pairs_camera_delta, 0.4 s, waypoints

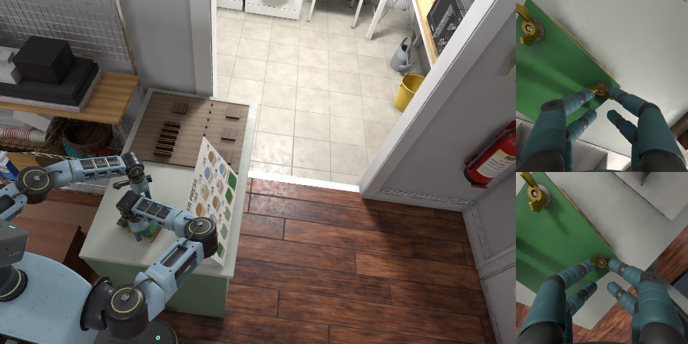R -442 227 1304, -10 56 83, 45 76 -46, 16, tips 18 -16 131, 19 17 131, -19 15 131, -19 -15 131. L -466 96 1390, -9 56 83, -35 -79 50, 16, tips 19 16 132, 19 -17 131, -19 -15 131, -19 15 131. Base. Camera 2142, 9 -55 -83

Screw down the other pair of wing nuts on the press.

R: position x=+0 y=-2 z=+2 rotation rx=-0.7 ry=+4.6 rz=+7.0 grip=-14 thumb thumb_x=+2 thumb_y=+7 thumb_z=-3 index index_x=+0 index_y=-12 index_z=-4 middle middle_x=+0 middle_y=+0 middle_z=+0 ring ring_x=+0 ring_y=+0 ring_z=+0 | L: position x=-1 y=+1 z=+0 rotation rx=-0.3 ry=+0.5 rz=+0.8 grip=-15 thumb thumb_x=-3 thumb_y=-11 thumb_z=-4 index index_x=+0 index_y=+13 index_z=-4 middle middle_x=+0 middle_y=-1 middle_z=-1 ring ring_x=+0 ring_y=+1 ring_z=-1 | base forward=+0 left=+0 turn_left=+0.0
